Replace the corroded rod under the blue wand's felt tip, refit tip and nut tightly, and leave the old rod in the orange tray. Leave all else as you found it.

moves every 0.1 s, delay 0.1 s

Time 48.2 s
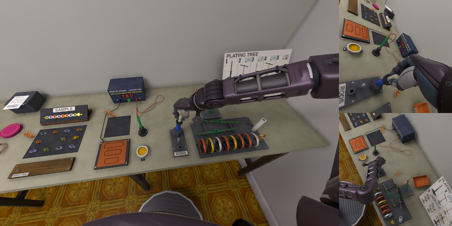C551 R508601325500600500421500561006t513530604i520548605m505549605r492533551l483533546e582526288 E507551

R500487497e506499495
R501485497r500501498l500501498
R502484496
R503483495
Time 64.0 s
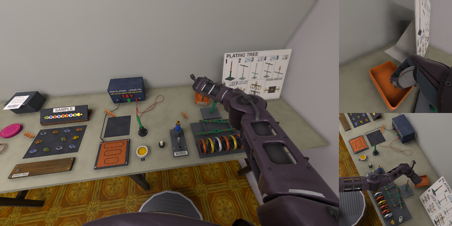C551 R547629392485591539593500536000t513534604i514544605m505537557r492535551l482534546e551567304 E507551

R494514508503499501500
R496511505t499502501i500498501m500500506r500499505l501499504
hold
Rt500503501
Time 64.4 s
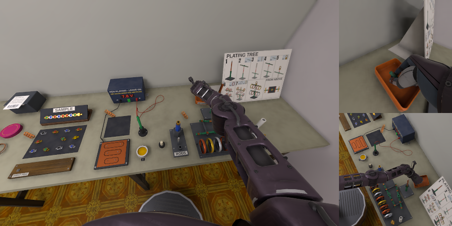C551 R546634395483589541593500537000t512533604i514544605m505536560r492534553l482533548e540574304 E507551

Rt501503499m500500501
Rt501505498i501494498m500500498r500500499l500500499
R499500499t500502499i500497499m500500499r500500499l500500499
R499501498t500499500i500501500m500500501r500500499l500500499
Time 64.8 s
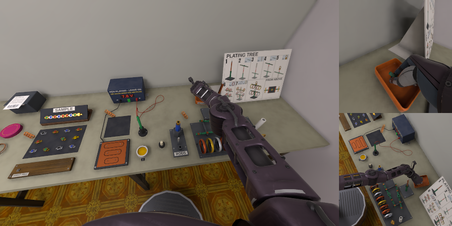C551 R546634395483589542593500537000t513534605i514544606m505537561r492534555l482533549e539575304 E507551

R499502498t500497500i500504500m500500501r500500501l500500501
R500501498t500495500i500505500r500500501l500500501
Rt500488500i499512500
Rt500490500
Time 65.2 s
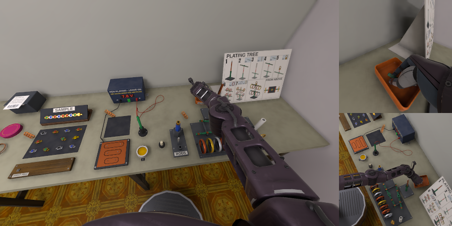C551 R546635395483589542593500537000t512530605i514548606m505537562r492534555l482533550e539575303 E507551

Rt500494500
hold
hold
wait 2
R500499498
